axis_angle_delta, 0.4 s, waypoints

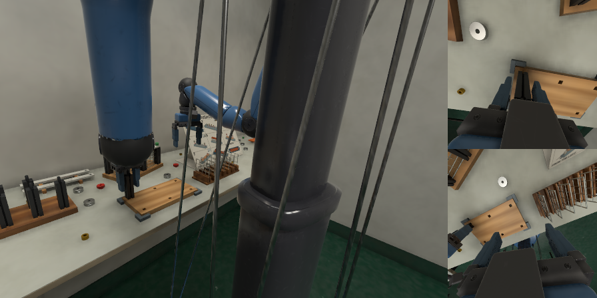R 454 -77 201, 0 0 -100, 0 -100 0, 94. L 430 166 69, 0 0 -100, 26 -97 0, 45. Base. Camera -306 280 439, 77 -56 -30, -57 -82 7

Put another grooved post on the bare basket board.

right position: 0.0 0.0 0.0
left position: 0.3 1.6 7.9
base: 0.0 0.0 0.0
